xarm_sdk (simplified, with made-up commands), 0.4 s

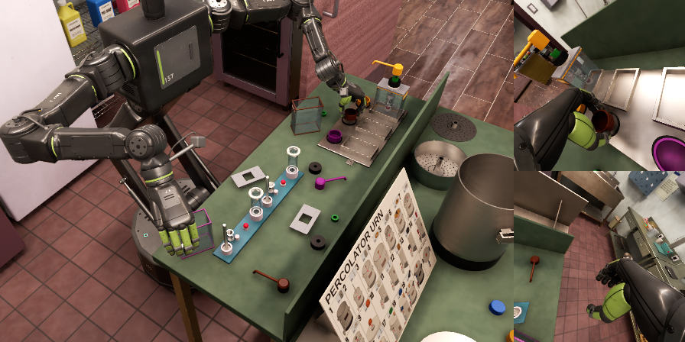R 541 -396 265, 1 0 -100, 93 -37 1, 50, tips 15 14 124, 21 79 125, 4 80 125, -12 80 122, -27 82 109. L 467 440 44, 1 1 -100, -56 -83 -1, 39, tips 15 -19 124, 24 -73 125, 6 -72 125, -10 -42 56, -22 -41 51. Base. Camera 1033 -721 1066, -45 52 -73, 76 65 -1
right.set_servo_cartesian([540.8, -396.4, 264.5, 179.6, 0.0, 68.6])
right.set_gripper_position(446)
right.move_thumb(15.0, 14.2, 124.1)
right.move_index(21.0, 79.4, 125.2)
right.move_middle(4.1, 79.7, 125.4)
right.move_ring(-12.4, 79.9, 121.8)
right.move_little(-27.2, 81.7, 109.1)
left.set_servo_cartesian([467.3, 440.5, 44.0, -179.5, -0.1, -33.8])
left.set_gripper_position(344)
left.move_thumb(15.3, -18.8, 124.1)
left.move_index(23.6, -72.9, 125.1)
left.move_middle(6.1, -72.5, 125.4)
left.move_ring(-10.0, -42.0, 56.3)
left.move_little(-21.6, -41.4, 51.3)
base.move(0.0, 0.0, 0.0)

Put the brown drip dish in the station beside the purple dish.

right.set_servo_cartesian([540.8, -396.5, 264.5, 179.7, -0.1, 68.5])
right.set_gripper_position(448)
right.move_thumb(15.1, 14.8, 124.5)
right.move_index(20.9, 79.7, 125.2)
right.move_middle(4.0, 79.5, 125.4)
right.move_ring(-12.5, 80.6, 121.7)
right.move_little(-27.1, 81.8, 109.1)
left.set_servo_cartesian([467.3, 439.2, 42.7, -179.5, 0.2, -34.1])
left.set_gripper_position(212)
left.move_thumb(16.2, -29.6, 122.5)
left.move_index(23.0, -67.3, 124.2)
left.move_middle(6.1, -67.1, 123.4)
left.move_ring(-10.5, -41.5, 56.7)
left.move_little(-21.2, -41.4, 51.3)
base.move(0.0, -0.2, 0.0)
